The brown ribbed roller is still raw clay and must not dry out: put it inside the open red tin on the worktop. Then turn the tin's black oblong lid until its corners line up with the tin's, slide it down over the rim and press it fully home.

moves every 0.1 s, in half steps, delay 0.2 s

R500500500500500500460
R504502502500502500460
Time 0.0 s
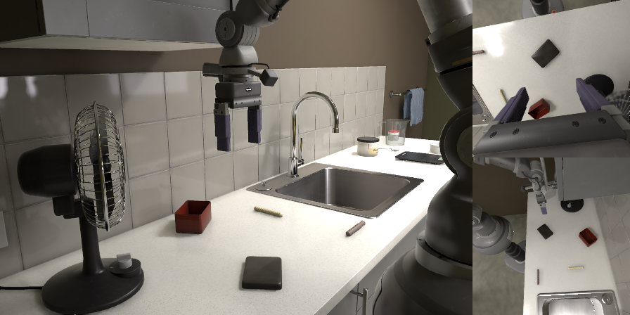C512 R502536456500600500438500422094e563438412

R511508507503506500460
R525518519503514500500
R542530531506524501500
R559544543508534501460
R575554553511542501471
R583562560514546502500
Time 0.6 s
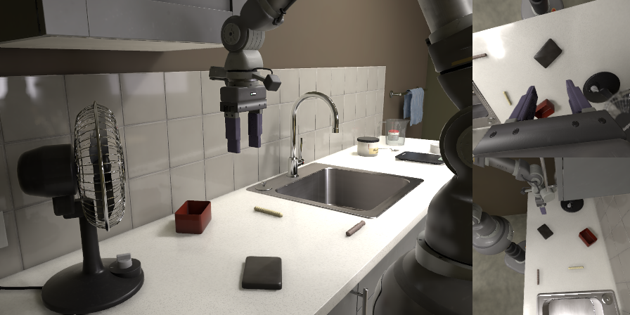C512 R507540459500600502430501428039e564438412

R589564565514548502500
R591566563514550502500
R592566565514550502500
R592566565516550500500
R592566565516550500500
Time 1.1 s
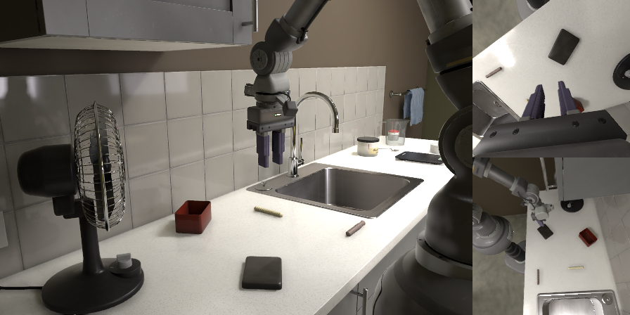C512 R521551469500600510413505450029e565438414

R592566565516550500500
R591566563514550499500
R594566564513550500500
R592566565514550502500
R594566564514550502500
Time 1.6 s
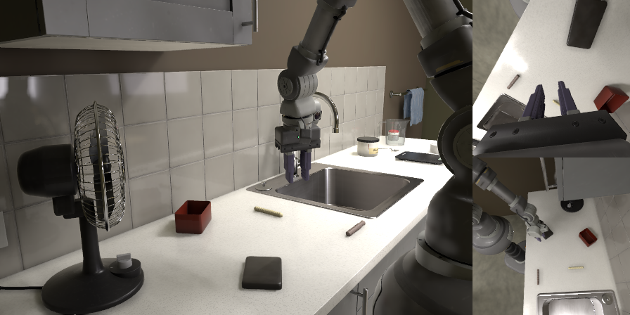C512 R539563482504598518402508481029e562441421

R594566564516550500500
R594566564516550500500
R592566562514550499500
R592566562516552500500
R594566564516552500500
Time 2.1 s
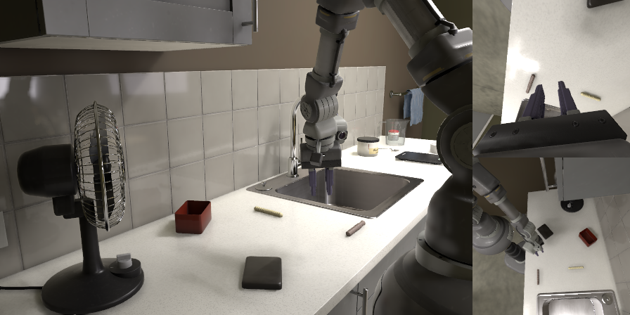C512 R556576494510597524401507515029e557448431

R592566562516552500500
R594564564514550502500
R587562559513548500500
R582558555513544500500
R568548544510536500500
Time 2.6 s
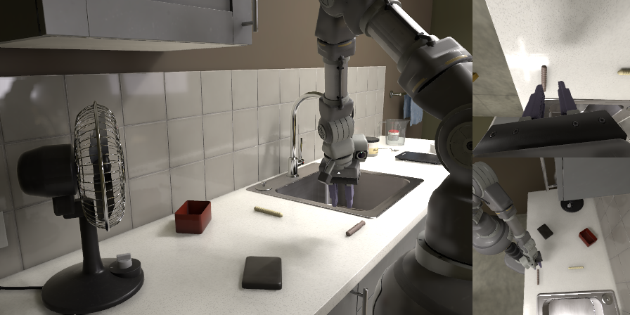C512 R573588505519594528412504547029e554459445

R550536532508526501500
R532522521506516501500
hold
hold
hold
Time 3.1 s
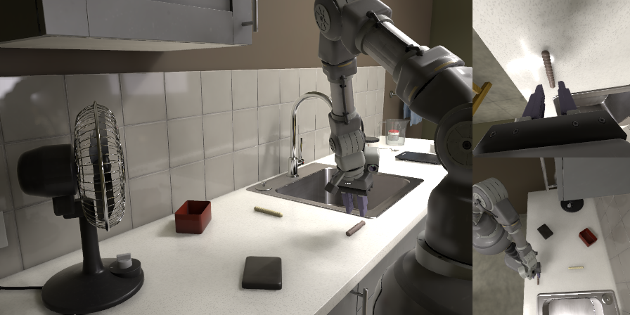C512 R584596513524593529423500564029e555469455

hold
R500506500
R500516500
R500532500500502500500
R500546500
R500550500
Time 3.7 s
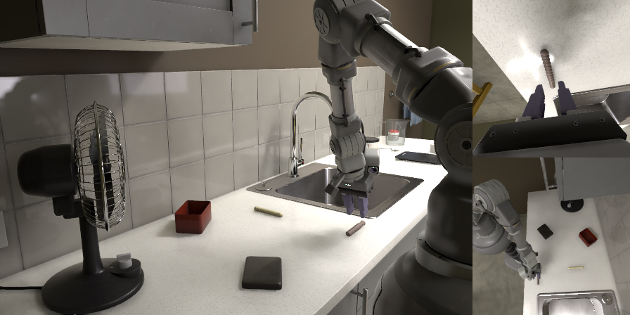C512 R585598513524593529424500564029e554471457

R500548500
R500540500
R500532500
R500520500
hold
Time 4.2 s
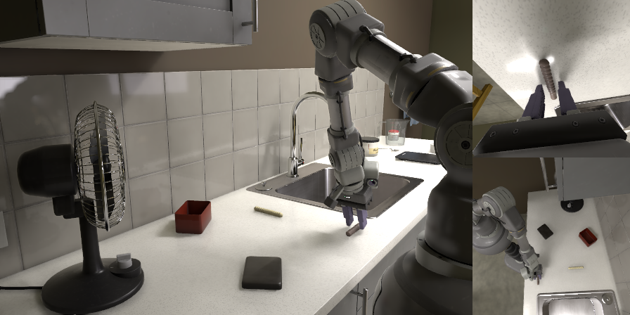C512 R585606513525593529424500565029e553477460

hold
R500502500500500500497
hold
hold
R500502500500500500497
hold
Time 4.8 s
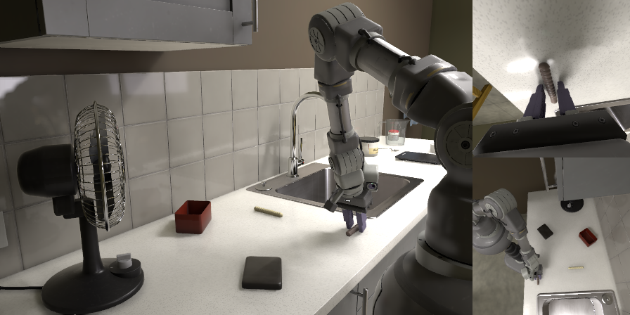C512 R585608513525593529424500565026e553479461

R502502499500500500497
hold
R500502500500500500497
hold
R500502500500500500497
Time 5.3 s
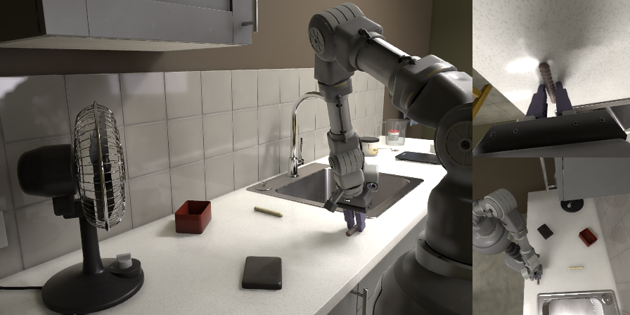C512 R585608513525593529424500565018e553479461

hold
R500502500500500500497
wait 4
R500492500
R496478501
R477458503500496500500
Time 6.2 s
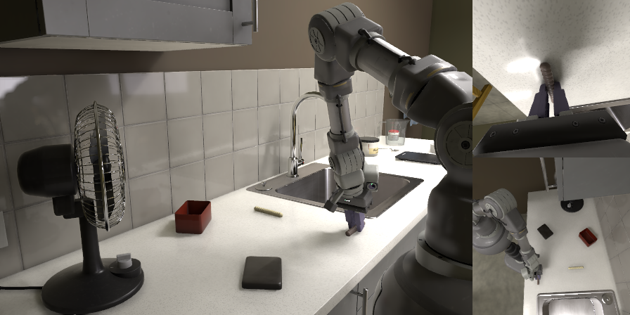C512 R585608513525593529424500565014e553479461

R452442504500492500500
R418440509500486500500
R389442511500482500500
R370446513501480502500
R359448515501478502500
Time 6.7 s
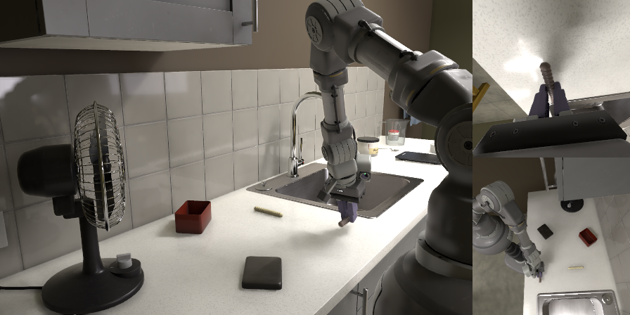C512 R577600514523593530421500562014e551474456

R356452517501476502500
R353456517501476502500
R350462517501476502500
R350468517501476502500
R350474517501474502500
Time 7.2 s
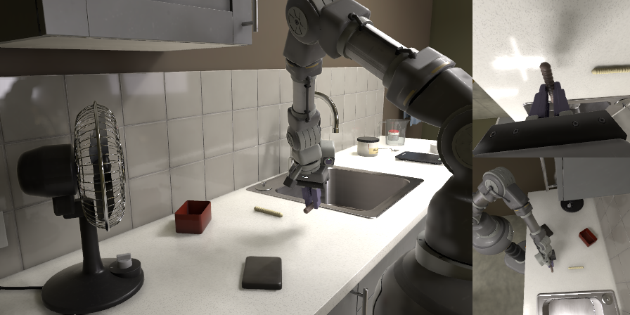C512 R551591517518593533413499550014e540471446

R349480515500474503500
R347488516500474503500
R346494515500474503500
R347498516501476502500
R346502515501474502500
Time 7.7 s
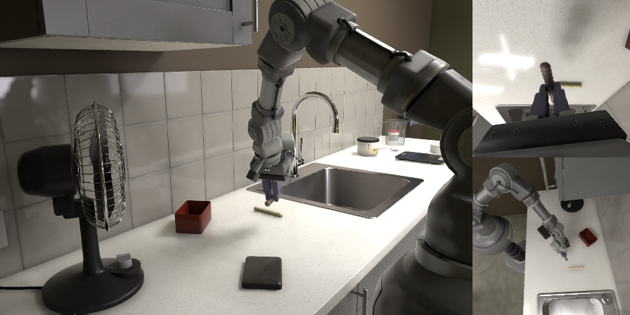C512 R523587521512593536406498535014e532474440

R346504515501476502500
R346506515501474502500
R347508516501474502500
R350508517501474502500
R359506515501476504500
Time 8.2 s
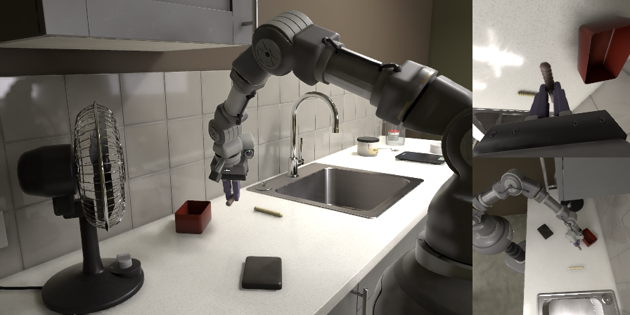C512 R494587524506593537402498520014e524485439

R375506512501480504500
R403504510501484504500
R432502508
R461502505501494502500
hold
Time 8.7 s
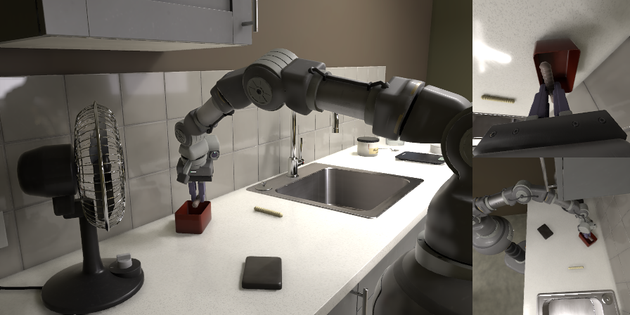C512 R469589526499593538400497505014e519503443

hold
hold
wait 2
R502506503
R502516506
R502538506
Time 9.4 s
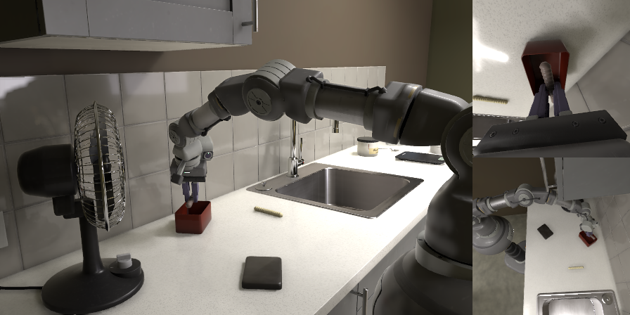C512 R466589527499592538400497504014e519506444

R501558504
R501570502
R501572502
R501560502
R502548499
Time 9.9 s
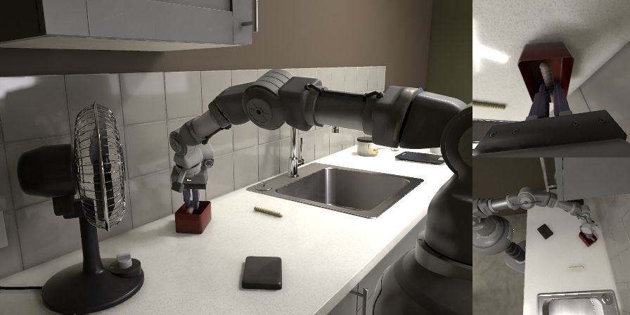C512 R467597528499593538400497504014e519514446

R500534500
R499526498
hold
R500510500500500500508
hold
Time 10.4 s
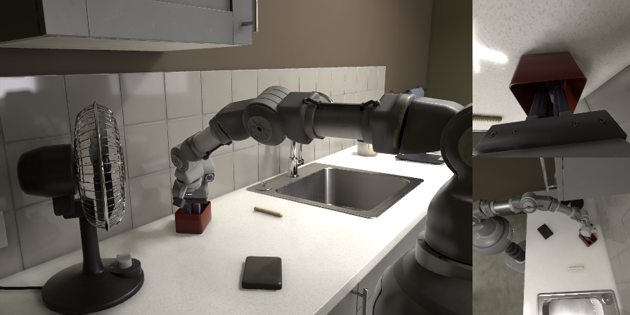C512 R467606528499593538400497504014e519519446

hold
hold
hold
hold
hold
